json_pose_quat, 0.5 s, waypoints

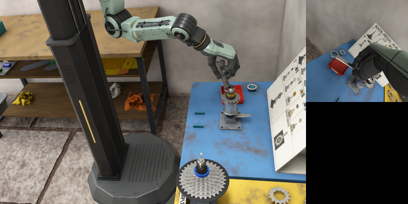R 519 -165 978, 4 -1 -100, 98 18 4, 12, tips 19 40 149, 30 71 150, 8 72 149, -14 51 67. Base. Camera 491 -1179 1679, -20 76 -62, 98 14 -14
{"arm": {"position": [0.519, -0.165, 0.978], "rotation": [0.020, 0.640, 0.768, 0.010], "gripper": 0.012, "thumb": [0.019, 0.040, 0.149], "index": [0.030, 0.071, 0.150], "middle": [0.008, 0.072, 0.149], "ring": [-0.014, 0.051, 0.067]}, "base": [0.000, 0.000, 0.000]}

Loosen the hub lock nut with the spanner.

{"arm": {"position": [0.523, -0.174, 0.979], "gripper": 0.000, "thumb": [0.022, 0.066, 0.140], "index": [0.029, 0.058, 0.146], "middle": [0.007, 0.060, 0.144]}}
